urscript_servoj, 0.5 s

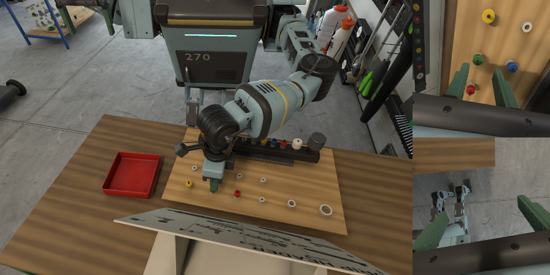R joints 42 112 29 129 -43 107 -131, 253 -351 324, 0 0 -100, 0 -100 0, 110. L joints 116 10 -89 67 89 -91 -41, 589 39 70, -1 0 -100, -99 14 1, 38. Torso joints 408. Base. Camera 942 42 629, -67 -5 -74, -7 100 -1
servoj([0.7368, 1.9563, 0.5122, 2.2502, -0.7426, 1.8719, -2.2787]) # right
rq_move(0) # right
servoj([2.0216, 0.1728, -1.5531, 1.1646, 1.5577, -1.5827, -0.7172]) # left
rq_move(168) # left
set_torso([0.408])
set_base([0.000, 0.000, 0.0000])

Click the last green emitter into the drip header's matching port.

servoj([0.7372, 1.9547, 0.5115, 2.2497, -0.7428, 1.8721, -2.2789]) # right
servoj([2.0072, 0.1418, -1.5583, 1.1099, 1.5403, -1.5633, -0.7415]) # left
